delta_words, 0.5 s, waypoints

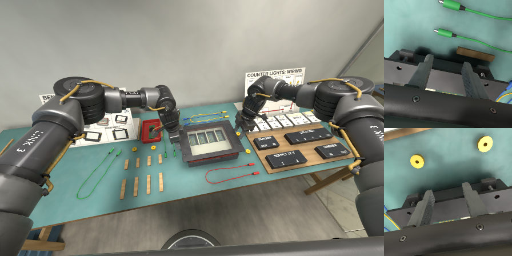R 255 589 497, -12 99 -3, 20 0 -98, 48. L -74 590 431, 12 99 2, -20 1 98, 48. Base. Camera 1533, 0 74 67, 100 0 0

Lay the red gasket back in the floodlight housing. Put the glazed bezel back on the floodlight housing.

R left 7 down 5 near 1 tipleft 1 close 1 L right 7 down 4 away 1 tipaway 1 tipright 1 close 1 B500500500
